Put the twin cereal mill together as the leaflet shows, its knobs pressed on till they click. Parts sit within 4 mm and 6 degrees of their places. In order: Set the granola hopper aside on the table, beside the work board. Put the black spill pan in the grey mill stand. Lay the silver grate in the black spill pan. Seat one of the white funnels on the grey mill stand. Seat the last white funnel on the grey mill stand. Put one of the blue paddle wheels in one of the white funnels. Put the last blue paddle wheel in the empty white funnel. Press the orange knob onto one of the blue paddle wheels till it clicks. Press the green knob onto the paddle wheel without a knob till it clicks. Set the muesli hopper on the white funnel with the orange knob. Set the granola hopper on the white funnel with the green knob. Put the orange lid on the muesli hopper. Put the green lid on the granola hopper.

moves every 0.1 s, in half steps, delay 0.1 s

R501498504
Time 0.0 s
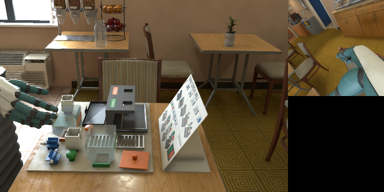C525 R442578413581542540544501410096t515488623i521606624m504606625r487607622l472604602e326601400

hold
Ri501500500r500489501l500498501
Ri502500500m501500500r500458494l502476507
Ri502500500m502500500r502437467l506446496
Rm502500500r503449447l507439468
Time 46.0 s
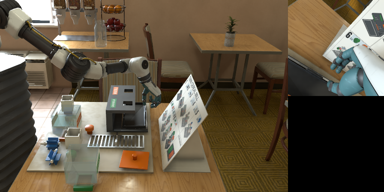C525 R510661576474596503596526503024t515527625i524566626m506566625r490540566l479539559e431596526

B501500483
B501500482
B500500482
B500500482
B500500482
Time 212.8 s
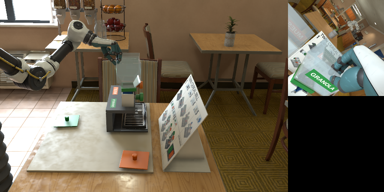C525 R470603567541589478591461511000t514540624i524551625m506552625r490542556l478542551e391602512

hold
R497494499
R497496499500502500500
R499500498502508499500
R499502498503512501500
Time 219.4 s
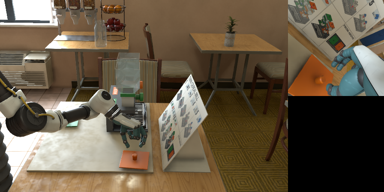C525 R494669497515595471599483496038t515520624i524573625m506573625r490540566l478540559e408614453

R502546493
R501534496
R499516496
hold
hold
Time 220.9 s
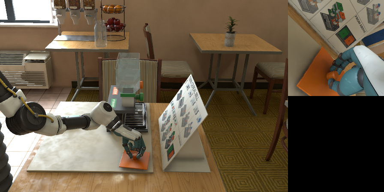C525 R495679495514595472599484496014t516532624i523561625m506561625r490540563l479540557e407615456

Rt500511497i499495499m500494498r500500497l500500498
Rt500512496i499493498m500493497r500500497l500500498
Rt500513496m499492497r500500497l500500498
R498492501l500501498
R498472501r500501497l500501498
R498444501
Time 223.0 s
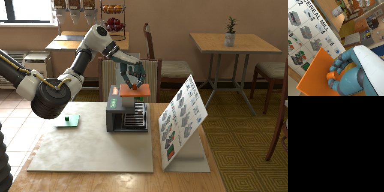C525 R493601511521595476597484518013t515532624i524559625m507560625r490543556l478542551e431595453

R488458590500460500500t501512496i499495498m499494497
R486464587500460500500t500511497
R486466585500458500500t500510497i499496498m500495498
R485466583499458498500t501512496i499495498m500494497
R485468583501460497500t501513496
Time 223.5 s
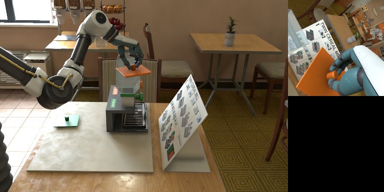C525 R490592534527595484584485551013t515532624i523560625m506560625r490543556l478542551e426598475

R487468582502460499500t501515495i499494498m500493497
R487468582500460500500t501516495i499493498m500492497
R486466580500460500500t501517495i499492498
R486466580502460499500t501517494m500491496
R486466580502460499500
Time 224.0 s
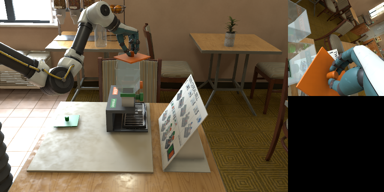C525 R488585556531595494561485578012t515532624i524560625m506560625r490543556l478542551e423593492

R486466580502458499500t501515495i499493497m500492497
R487466582500458500500t500514496
R487466582500460500500t500513496i499494498m499493497
R486466585502460499500
R486466587502460499500
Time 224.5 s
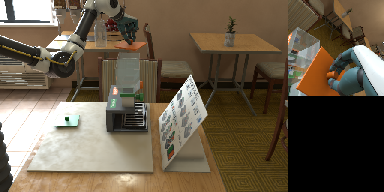C525 R486577578531595506529485594013t514532624i524559625m506560625r490543556l478542551e422581508

R486468587502460499500t501513496
R486478587502462499500
R488512580500464500500
R489552569500470500500
R492584545502482499500
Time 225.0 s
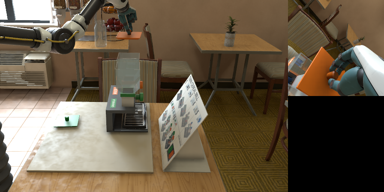C525 R483575600527595515496485599012t514532624i524559625m506560625r490543556l478542551e420562520

R494594521502492499500
R498580501
R497554497
R496526495
hold
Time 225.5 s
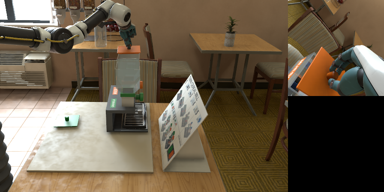C525 R483595605526595518490484598012t514532624i524559625m506560625r490543556l478542551e418568519

hold
hold
hold
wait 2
R494494496
hold
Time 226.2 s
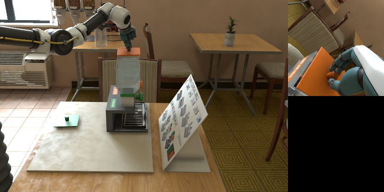C525 R483595605526595518491484598012t514532624i524559625m506560625r490543556l478542551e418568519

hold
hold
R497502497497502503500
R496506499496504506500
R496510499496504506500
R496514499497504503500
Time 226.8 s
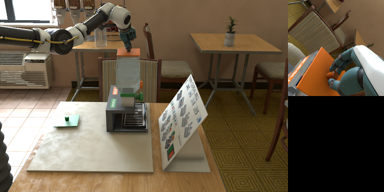C525 R483597605524596515493486599012t514532624i524559625m506560625r490543556l478542551e418566520

R497516497
R496514499
R495508497
hold
hold
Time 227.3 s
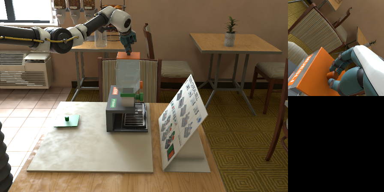C525 R483601605523596514494487599012t514532624i524559625m506560625r490543556l478542551e418567520

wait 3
R495498497
hold
hold
Rt501507498i499497499m500497499
Rt500499500i500499500m500499500
Rt500498500i500502500m500502500
Rt500496500i500504500m500504500
Rt500490500i500512500m500512500r500499502l500499501
Ri500511500m500512500r501496503l501497503
Rt501493500m500508500r500499505l500499504
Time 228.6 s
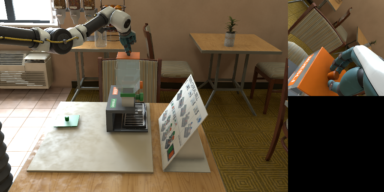C525 R482601605523596514494487599028t514525624i524567625m506568625r490542557l478541551e418567520

Rm500502500r500499503l500499503
Rt501498500r500501505l500501504
Rr500499505l501499504
R495486497r500499505l501499504
R492466494r500500502
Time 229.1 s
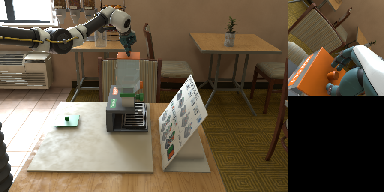C525 R482601605523596514494487599037t515520624i524572625m506573625r490541564l478539558e418567520

R482448489500496500500t500501500r500500501
R463442478500490500500
R439462469502480499500t500500501i500501500m500501500
R419500459502470499500
R409532454500462500500
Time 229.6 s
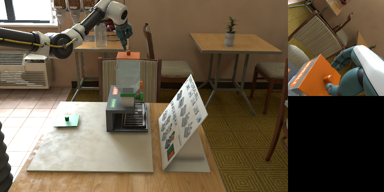C525 R474591600522596517484486598038t515520625i524573625m506573625r490540566l479539559e417578514

R409544452500460500500
R407546455503458501500t500500499
R407546455503458501500
R410544456501458502500
R410544456501460502500
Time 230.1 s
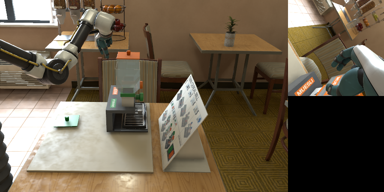C525 R451603589516595525452485586038t515520624i524573625m506573625r490540566l479539559e414597500

R410544456501460502500
R410544456502460499500
R408546457503458501500
R408546457503458501500
R410552458501460502500
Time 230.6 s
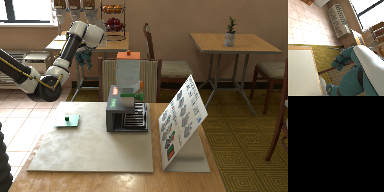C525 R428615579506595531425484564038t515520624i524573625m506573625r490540566l479539559e409608489

R415562460500464500500
R428578467500470500500
R441592473501474502500
R458602480501482502500
R473608488500488500500
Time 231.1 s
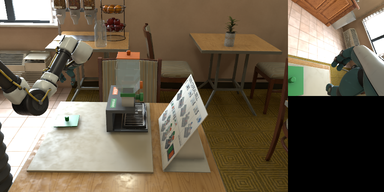C525 R409634570497595532410483540038t515520624i524573625m506573625r490540566l479539559e397616482

R485608492
R491602497500498500500
R495588497
R497564499
R497538499
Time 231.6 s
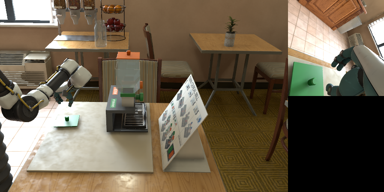C525 R407660569495595531409483537038t515520624i524573625m506573625r490540566l479539559e391619481

R498514501
R497502499
hold
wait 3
R501496502
hold
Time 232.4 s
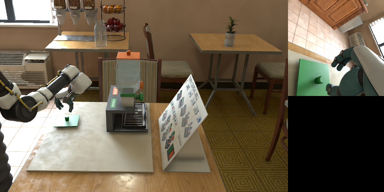C525 R407664569496595532409483537038t515520624i524573625m506573625r490540566l479539559e391619481

hold
R498496501
hold
R498500501
R496518501
R496538506500498500500
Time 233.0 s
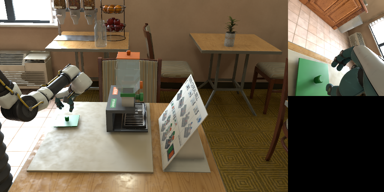C525 R407665569496595532409484537038t515520624i524573625m506573625r490540566l479539559e391619481

R494552508
R494552508
R496544508
R497532505
R496516501
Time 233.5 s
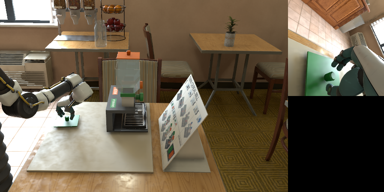C525 R406678571495595531408483536038t515520624i524573625m506573625r490540566l479539559e390617486

hold
R497498499
Rt500505500i500495500m500494500
Rt500511500i500489500m500488500
Ri500489500m500488499
Rt500510500m500494499
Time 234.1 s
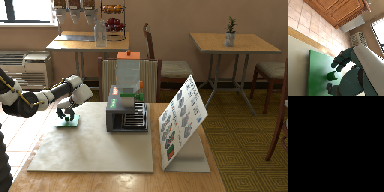C525 R406679571495595531408483536024t515527624i524566625m506565626r490540566l479539559e390617486

Rt500502500i500495500m500496500
Rt500498500i499500500m501500500
Rt501505498i499497499m500496498r500500499l500500499
Rt502514496i499494498m500493497r500500497l501500497
Rt502519494i499491497m499491496
Rr500500497l501501497
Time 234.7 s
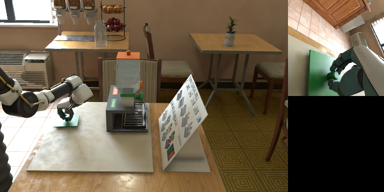C525 R406679571495595531408483536013t515532624i524560625m506561625r490540564l479539558e390617486

Rt501518494i498490497m499490496r500500497l501501497
hold
Rm500490496r500500497l500500498
R497492499l500500498
R498472501r500501497l500500498
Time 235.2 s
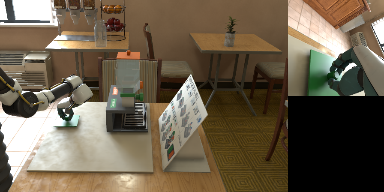C525 R406678571495595531408483536012t515532624i523559625m506560625r490540559l479540553e390617486

R498446501
R498418501
R499400498t501517494i499492497m500492496r500501498l500501499
R499388498m500492497
R497384499t501516495r499501499
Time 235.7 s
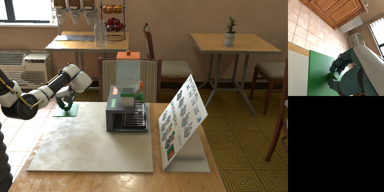C525 R406658571496595532408484536012t515532624i524559625m506560625r490542556l479540551e391618483

R496382499r499502499l500501499
R498382501500500500500i498493498
R502382499500502500500
R506384500500506500500t501515495m499493497
R525388498500514500500
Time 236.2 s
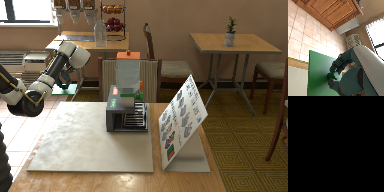C525 R407629571497595532409484538013t515532624i523559625m506560625r490543556l478541551e398615485

R541396497500524500500t501514495
R554412497500532500500t501514496
R560426497501538502500
R562442497501540502500
R562452497500538500500
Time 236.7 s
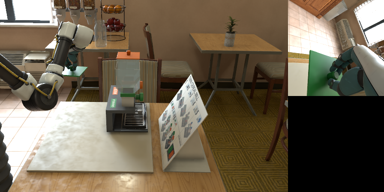C525 R422608570505595531423483562013t515532624i523559625m506560625r490543556l478541551e412608482

R560460497499538498500
R560464497499540498500
R558466496500540500500
R558466498500540500500
R558466498500540500500
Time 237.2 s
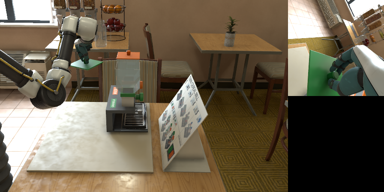C525 R438600570515595527449484585013t515532624i523559625m506560625r490543556l478541551e419603479

R558466498499540498500
R558466496499540498500
R558466498499540498500t500513496i499494498
R558466498500540500500
R558466498500540500500m500494498
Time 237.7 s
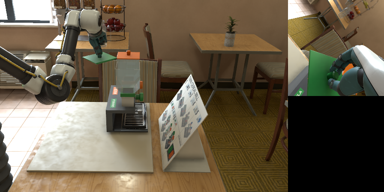C525 R454592569523595520482484597013t515532624i523559625m506560625r490543556l478541551e422600482

R558466498499538498500
R558464498499538498500
R560464497499540498500
R562464497499540498500
R565472498499540498500
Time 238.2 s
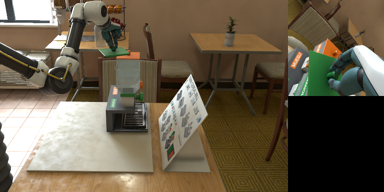C525 R471584568529595510517484597013t514532624i523559625m506560625r490543556l478541551e423595491

R563486498499538498500
R552522498499532498500
R535556497499522498500
R516566497500512500500
R503550497
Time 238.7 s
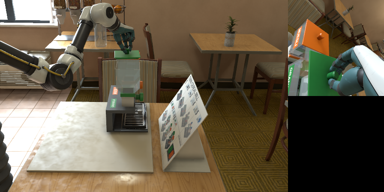C525 R483592567530595503539485591013t514532624i523559625m506560625r490543556l478541551e421595493

R497524499
hold
hold
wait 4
R495494497
hold
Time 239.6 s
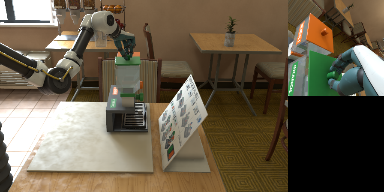C525 R483595567530595503540485591013t514532624i523559625m506560625r490543556l478541551e420597491

hold
hold
R497502499500504500500
R497508499503508501500
R497514499503508501500
R497516499501506502500
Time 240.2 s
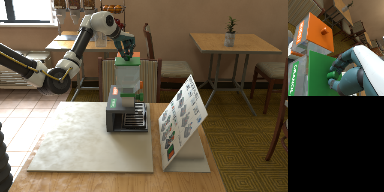C525 R483597567530595503543484589013t514532624i523559625m506560625r490543556l478541551e419598491

R497516499
R496514499
R496508499
hold
hold
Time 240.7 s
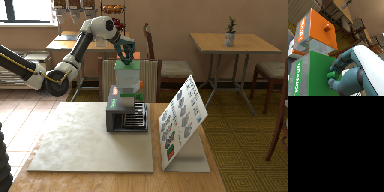C525 R483601567529596502544484588013t514531624i523559625m506560625r490543556l478541551e418599490

Rt501509498i499495499m500495498
Rt500503499i500498499m500498499
Rt500499500i500501500m500501500
Rt500497500i500503500m500503500
Rt500495500i500505500m500505500
Rt500489500i500513500m500513500r500498504l500499503
Rt501493500i500510500m500510500r500499503
Rr500498507l501498506
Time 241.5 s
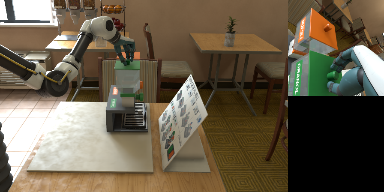C525 R483601567529596502544485588034t514522624i523571625m506572625r490542558l478541553e418599490

Rm500501500r500500504l501499503
Rr500499503
R497494499r500500502l500500502
R493478498r500500502
R492458496r500500502
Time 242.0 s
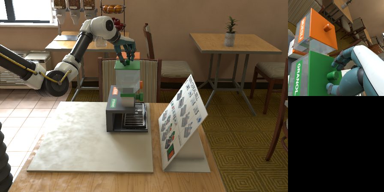C525 R483600567529596502544485588036t515521624i523572625m506573625r490541564l478539557e419599491

R501442485503498503500r500500502l501500502
R517444467506494511500t500494500i500506500m500506500
R543474444511490520500t500488500i500512500m500512500r500499501
R563508429513488525500r500499501
R574532419514488529500
